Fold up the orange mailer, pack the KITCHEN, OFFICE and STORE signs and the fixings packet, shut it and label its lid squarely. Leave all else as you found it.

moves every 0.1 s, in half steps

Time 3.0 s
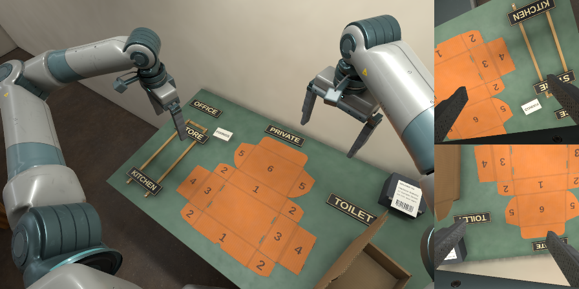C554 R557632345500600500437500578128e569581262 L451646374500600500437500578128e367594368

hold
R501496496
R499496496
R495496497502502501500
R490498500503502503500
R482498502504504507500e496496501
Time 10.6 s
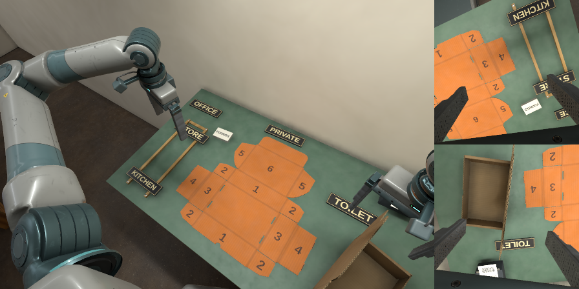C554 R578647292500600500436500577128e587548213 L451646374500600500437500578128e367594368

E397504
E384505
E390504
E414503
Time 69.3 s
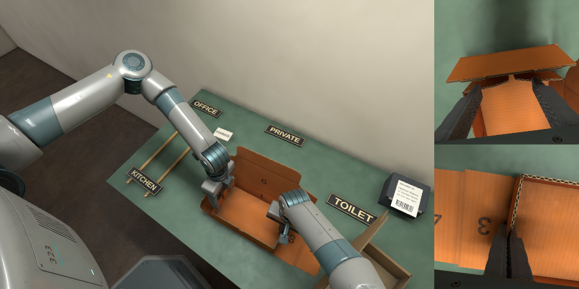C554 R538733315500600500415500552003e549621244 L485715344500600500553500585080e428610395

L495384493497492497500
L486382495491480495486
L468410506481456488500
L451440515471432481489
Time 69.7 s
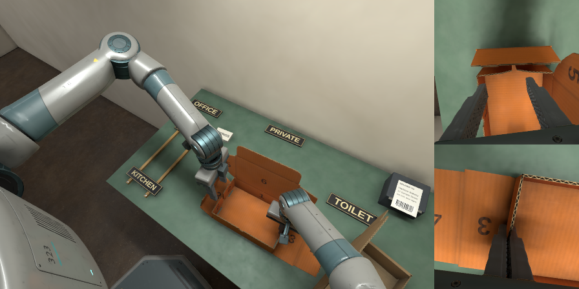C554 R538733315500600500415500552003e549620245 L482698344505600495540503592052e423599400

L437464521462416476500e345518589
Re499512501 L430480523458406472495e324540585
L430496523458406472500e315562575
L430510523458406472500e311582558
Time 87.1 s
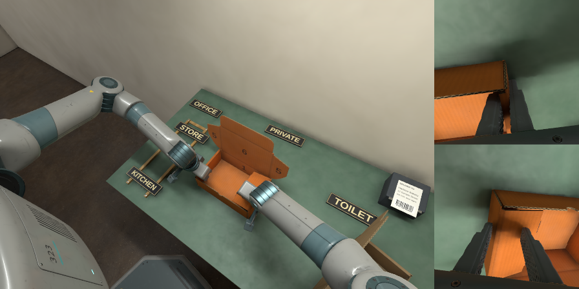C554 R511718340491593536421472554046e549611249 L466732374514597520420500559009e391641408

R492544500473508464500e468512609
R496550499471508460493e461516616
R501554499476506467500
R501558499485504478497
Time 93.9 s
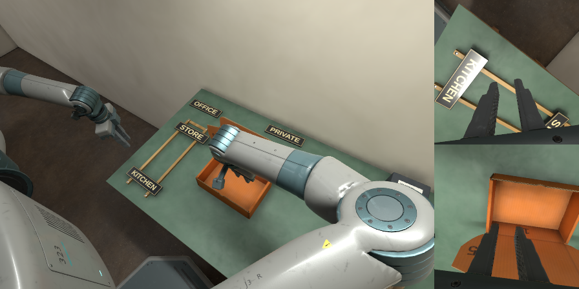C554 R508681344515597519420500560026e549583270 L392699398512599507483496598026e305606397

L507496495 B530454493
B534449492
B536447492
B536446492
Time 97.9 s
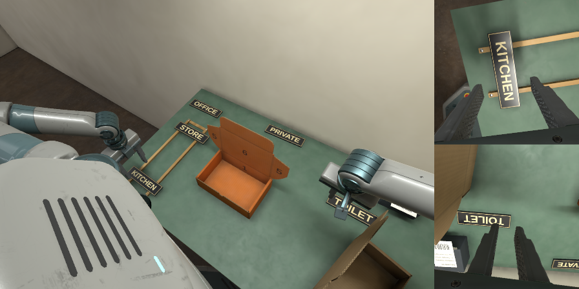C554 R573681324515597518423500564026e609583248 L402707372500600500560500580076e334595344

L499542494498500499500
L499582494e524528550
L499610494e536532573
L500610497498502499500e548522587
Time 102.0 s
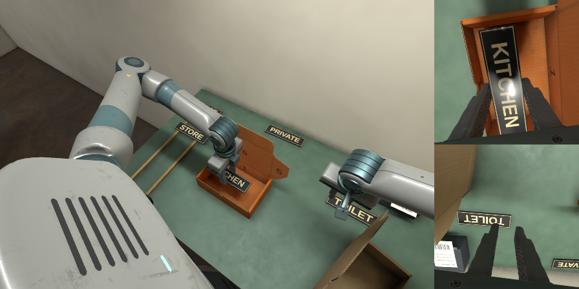C554 R573681324515597518423500564026e609583248 L492708360500600501560500580049e422621404

hold
hold
hold
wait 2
L500522497e506506499
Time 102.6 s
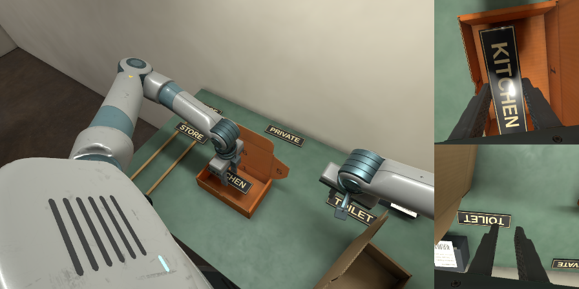C554 R573681324515597518423500564026e609583248 L492708359500600501560499580049e423622404

L500548497
L498576496497500500500
L498588496
L500590497
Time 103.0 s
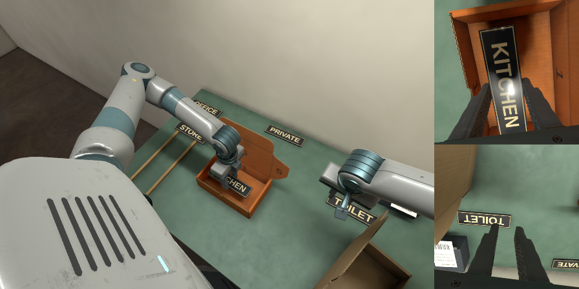C554 R573681324515597518423500564026e609583248 L492718359500600499560501580049e424627403

L498584499
L500570497
L500554497501500498514
L500534497
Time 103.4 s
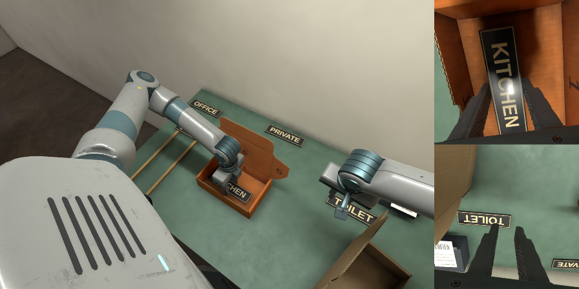C554 R573681324515597518423500564026e609583248 L492731359500600499560501580063e425633401

hold
hold
hold
hold
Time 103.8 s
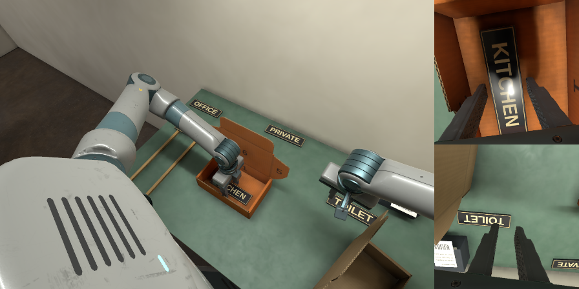C554 R573681324515597518423500564026e609583248 L492733359500600499560500580063e425634401

L500456497
L500416497e497454513
L500382497
L492376501502500501503
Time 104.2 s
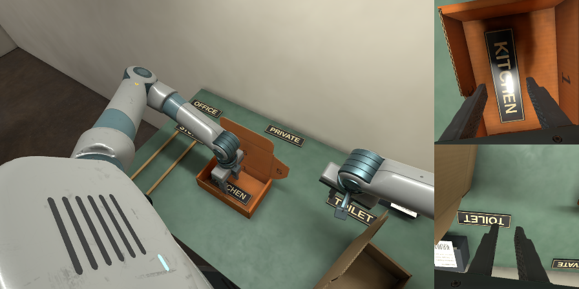C554 R573681324515597518423500564026e609583248 L492721359501600500560500580065e424629403

L458400520
L418430544
L387454566501500498500
L376466580501500498503
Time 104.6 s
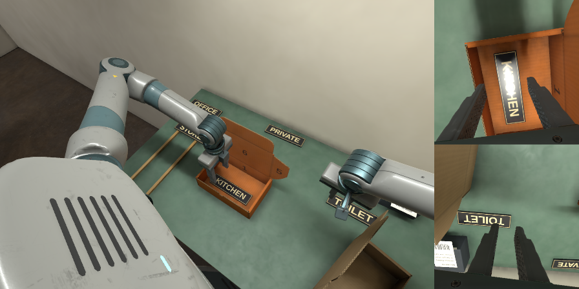C554 R573681324515597518423500564026e609583248 L480709367501600500560499580069e410620403

L379472592503498497500
L390476604
L407476618504498498500
L423476630505500497504
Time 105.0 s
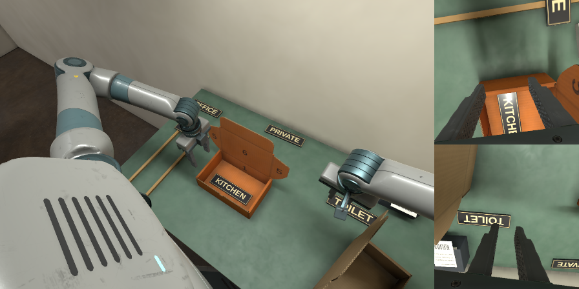C554 R573681324515597518423500564026e609583248 L463706384502600501559498581073e384611395

L441476640
L454476646
L469480650503498500500
L479486653503498500503
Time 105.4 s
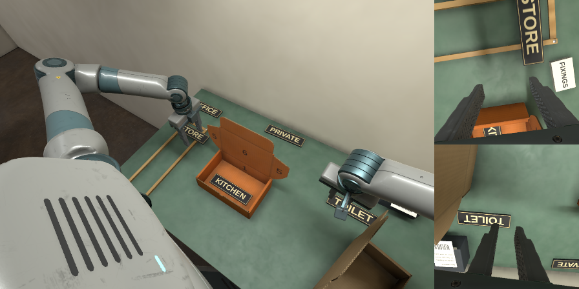C554 R573681324515597518423500564026e609583248 L456703407503600502559496581076e375607390

L489496653502498501500e530498520
L497502652e553504530
L506504652500498503500e569506538
L513504652500498503500
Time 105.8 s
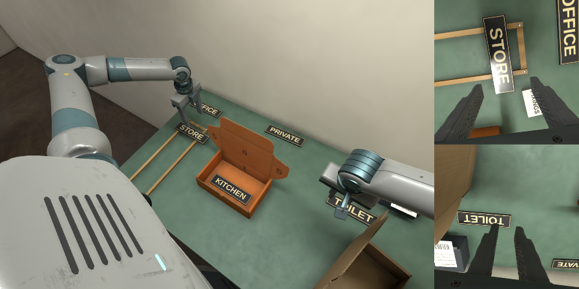C554 R573681324515597518423500564026e609583248 L456703432503600501558497581076e381608393

L519504652499498504500
L524504651499500504500
L527508648
L527512641500500503500
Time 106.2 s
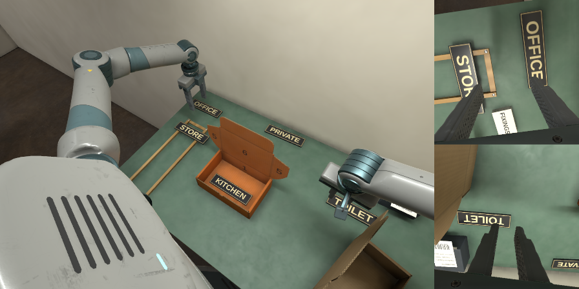C554 R573681324515597518423500564026e609583248 L460704457501600500558500582076e397610400

L525524618
L521534592
L514532555
hold
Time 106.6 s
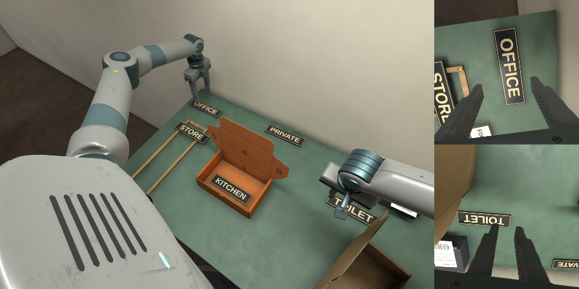C554 R573681324515597518423500564026e609583248 L463709471501600499558500582076e415616404

L504508508502500501500
hold
L500498497
hold
hold
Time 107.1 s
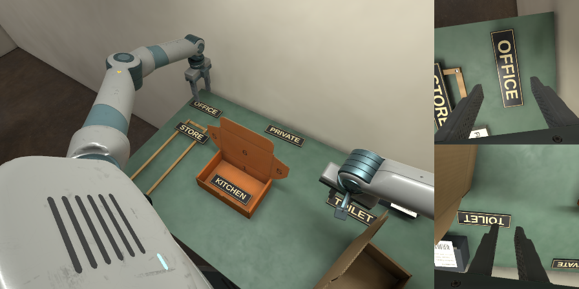C554 R573681324515597518423500564026e609583248 L463710472500600499558500582076e417617404

hold
hold
L501496496
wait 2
L502536501
L503574505502498501500e554544497
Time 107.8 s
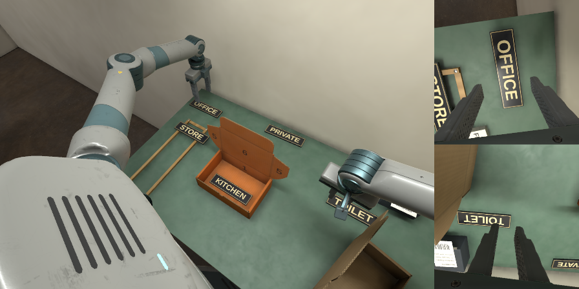C554 R573681324515597518423500564026e609583248 L463713472500600500558500582076e418618404

L503604505e569562494
L502604504e570566490
L500590500e564562488
L500570497
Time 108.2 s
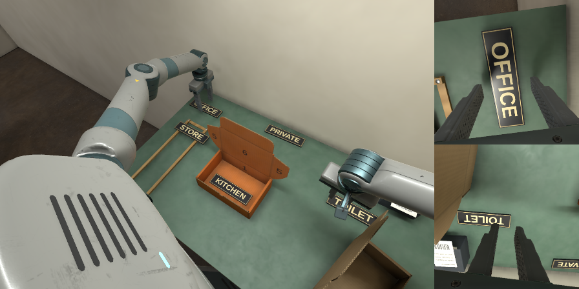C554 R573681325515597518423500564026e609583248 L464729474500600499557501582076e427627403

L498542496
L498520496
hold
L499500494501500498460
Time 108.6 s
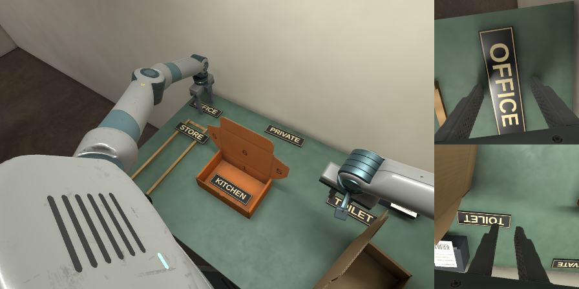C554 R573681324515597518423500564026e609583248 L464733474500600500557500582076e431631402

L501498496501500498460
L499496494500500500460
L500496497500500500460
L500496497500500500490
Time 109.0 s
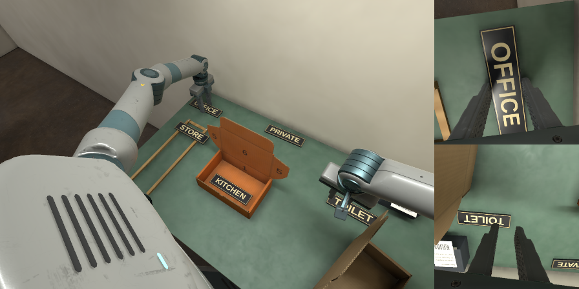C554 R573681324515597518423500564026e609583248 L464734474500600500557500582049e431631402

L501496496500500500490
L499494494502500501490
hold
hold
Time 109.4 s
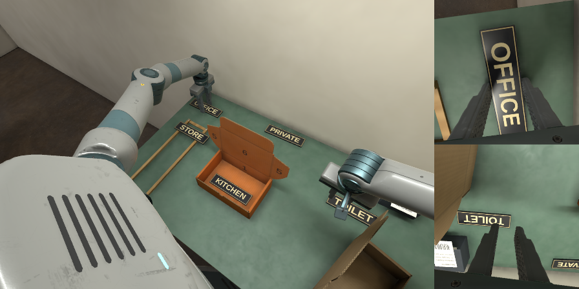C554 R573681324515597518423500564026e609583248 L464733473500600500557500582049e431631402

hold
hold
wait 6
L494470488
L487448474
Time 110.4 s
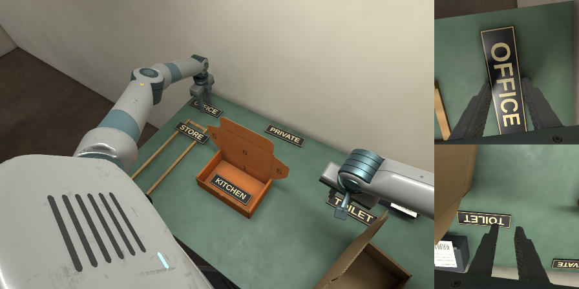C554 R573681324515597518423500564026e609583248 L464733473499600500557500582049e429630402

L475434449
L464436424500500497500
L452446397
L444454375497500497500
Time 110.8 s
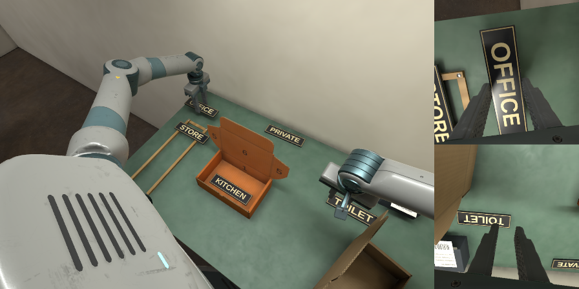C554 R573681324515597518423500564026e609583248 L459724464500600502557499582049e409620402

L441464357e366450466
L443468345496502499500
L450468339
L460464334497502497500
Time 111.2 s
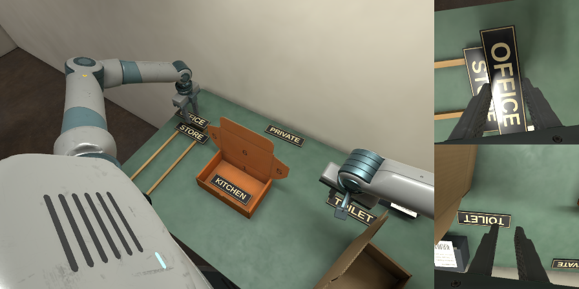C554 R573681324515597518423500564026e609583248 L449719442500600501558499582049e387612396

L473460334
L488458333
L505458334
L521464334497502500500
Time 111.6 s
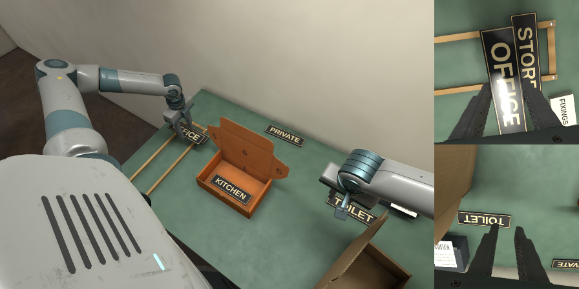C554 R573681324515597518423500564026e609583248 L446712416501600501558499582049e373608389

L537468337
L555472344
L576474353
L594476365499502502500e588528551
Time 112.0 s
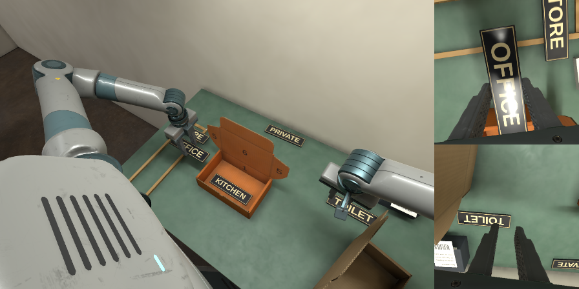C554 R573681324515597518423500564026e609583248 L454708391501600500558499581049e374608389

L612478377
L624480389
L630484397
L635492401
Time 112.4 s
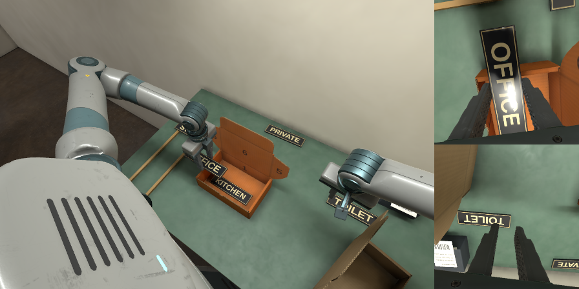C554 R573681324515597518423500564026e609583248 L472705373500600500559500581049e395614399

L624502410500502500500
L606518424e653542524
L575522445
L544518468
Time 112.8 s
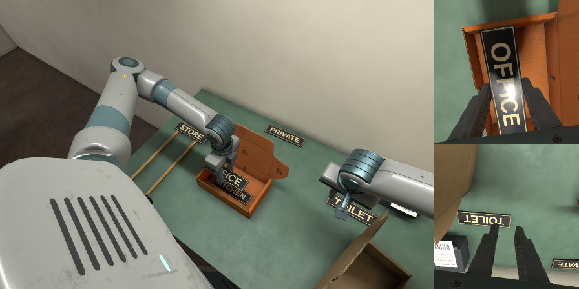C554 R573681324515597518423500564026e609583248 L490707361500600500560500580049e420621404

L518508484
hold
hold
hold
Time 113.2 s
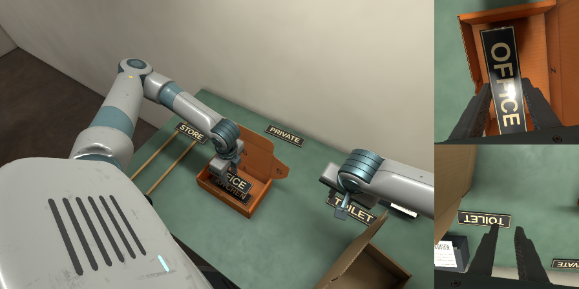C554 R573681324515597518423500564026e609583248 L492708359500600500560500580049e423623404

hold
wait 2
L500500500
hold
hold
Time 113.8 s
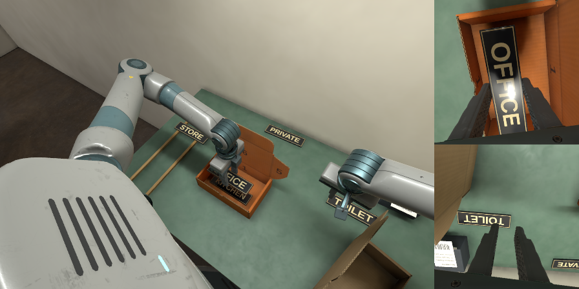C554 R573681324515597518423500564026e609583248 L493709359500600500560500580049e423623404

hold
hold
L498530496
L495562496
L495594496
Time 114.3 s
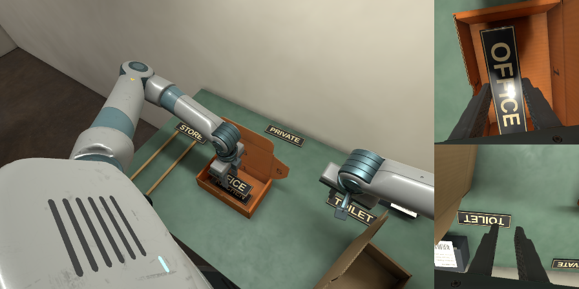C554 R573681324515597518423500564026e609583248 L492715359500600500560500580049e423625404

L497602497
L497594497
L497574497500500500514
L498546496
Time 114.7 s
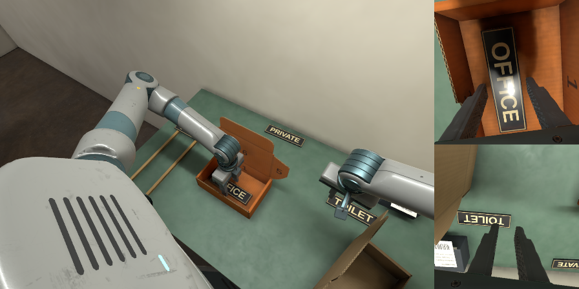C554 R573681324515597518423500564026e609583248 L492729359500600500560500580063e424633402

hold
hold
hold
hold
hold
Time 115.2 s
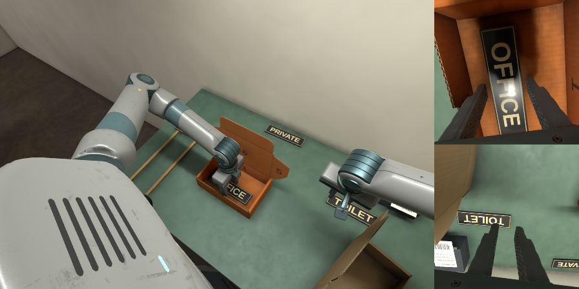C554 R573681324515597518423500564026e609583248 L492731359500600500560500580063e424635401

L501460498e502476507
L501424498e501458511
L501392498
L493386499500500500503
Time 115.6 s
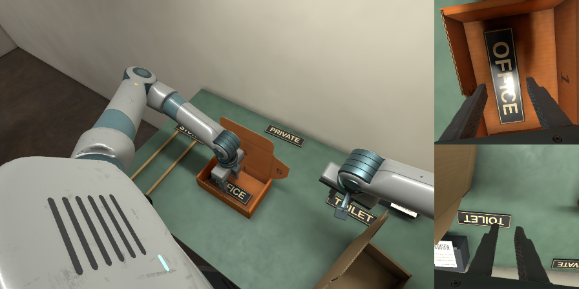C554 R573681324515597518423500564026e609583248 L492720359500600500560500580063e424630402

L461394523501500498500
L425408548500500497504
L398418569498500493500
L388422581497500487503
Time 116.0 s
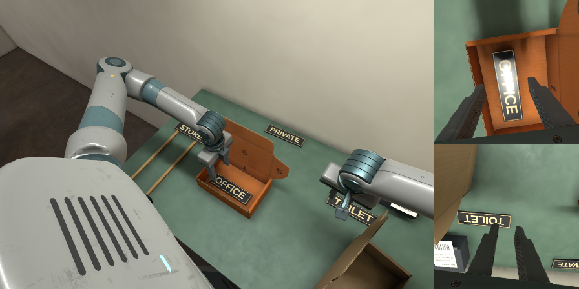C554 R573681324515597518423500564026e609583248 L481705367502600500560499580072e409619402

L388424590499500486500
L397426599499498486500
L408432611499498489500
L418440624498500493505
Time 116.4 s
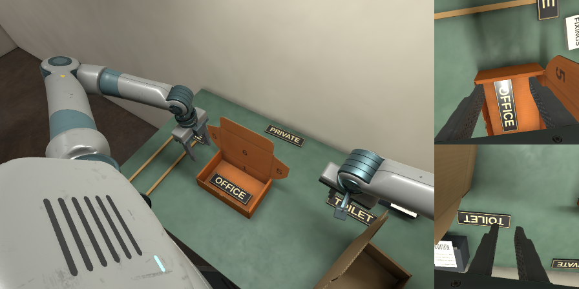C554 R573681324515597518423500564026e609583248 L465694384510599498559496581077e379608392

L421462632500500500500
L425484637502500504500
L433510644502500510500
L441530645504500514500
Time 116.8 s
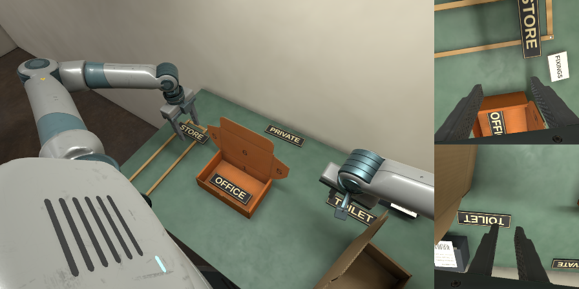C554 R573681324515597518423500564026e609583248 L454692406508600498559497581077e368604386

L456546647504500514500
L468558641504500514500
L480566617504500511500e561520539
L486568587504500508500e555516534
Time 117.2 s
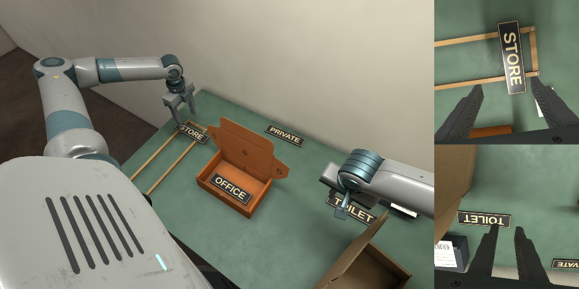C554 R573681324515597518423500564026e609583248 L449701428502600498559501581077e375607390

L492550551
hold
hold
hold
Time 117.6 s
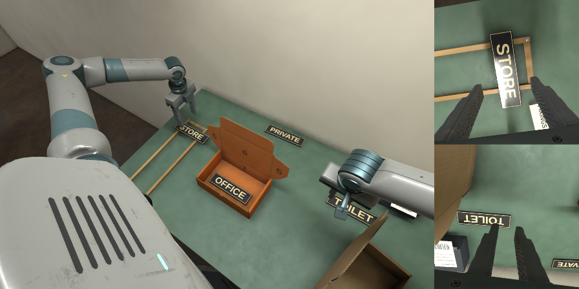C554 R573681324515597518423500564026e609583248 L448706433500600499559500581077e379608392

hold
hold
L503542497
L504582495
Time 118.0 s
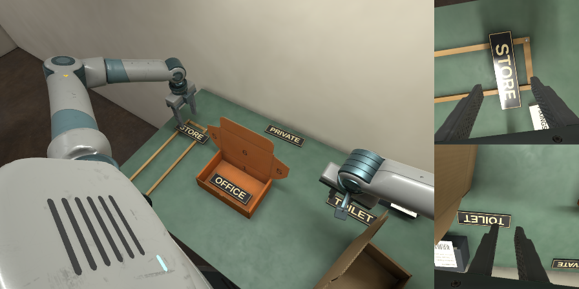C554 R573681324515597518423500564026e609583248 L448709433500600500559500581077e379608393

L504612495
L503612497
L500596497501500498500
L500574497
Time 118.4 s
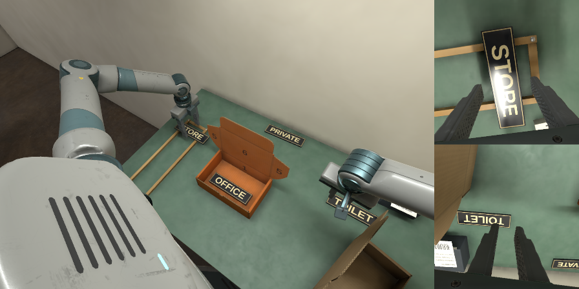C554 R573681324515597518423500564026e609583248 L449727433500600499559500581077e385614395

L500546497
hold
hold
L500500497500500500460
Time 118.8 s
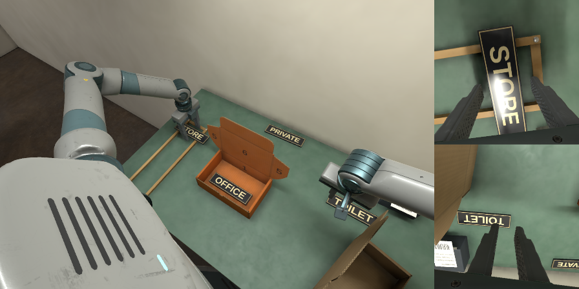C554 R573681324515597518423500564026e609583248 L449731433501600500559500581077e387616396

L500498497500500500460
L500498497500500500460
L500498497500500500460
L500498497500500500490
L500498497500500500490
L500498497500500500490
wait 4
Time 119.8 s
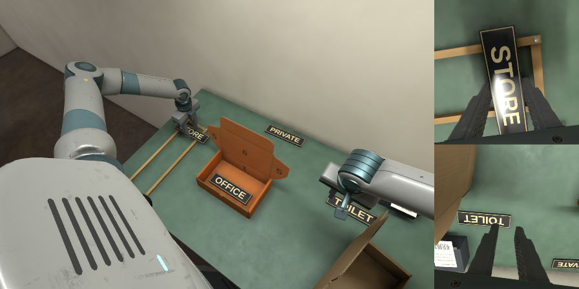C554 R573681324515597518423500564026e609583248 L449731433501600500559500581049e387616396

L499468489
L495436475502500501500
L489406444503500505500
L481394410504500508500
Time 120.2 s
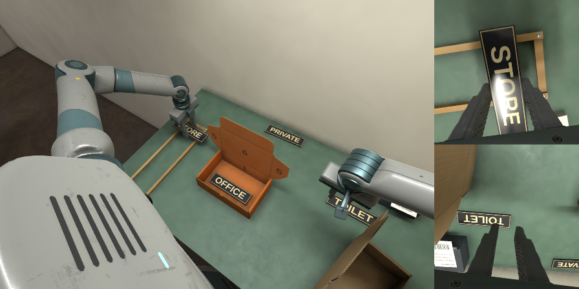C554 R573681325515597518423500564026e609583248 L448722428499600501559500581049e383613394

L476396380504500511500
L477404363506500512500
L496414355504500514500
L517424352503500513500
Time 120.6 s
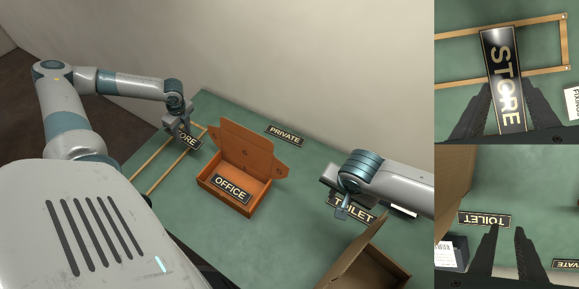C554 R573681324515597518423500564026e609583248 L445707407493600504559501581049e373608389

L544440350502500510500
L565460350e561514536
L584482352498500499500e590522547
L599500359497500495500e610530555
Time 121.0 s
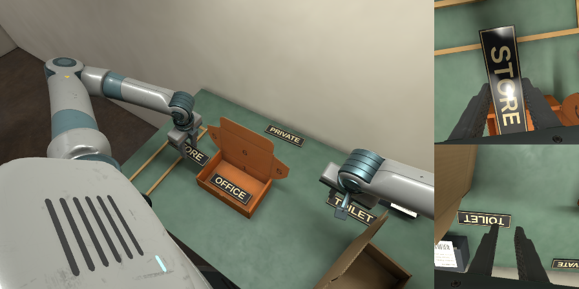C554 R573681324515597518423500564026e609583248 L455702384491599505559501581049e380609393

L615512374495500491500
L629516391493500489500
L642516407492502488500
L646514418493502487500
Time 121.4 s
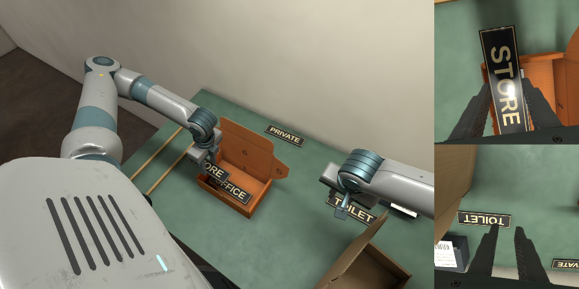C554 R573681324515597518423500564026e609583248 L476704367496600502559501580049e401616401

L629522432
L603528449498500493500e619540512
L563526466e577526506
hold
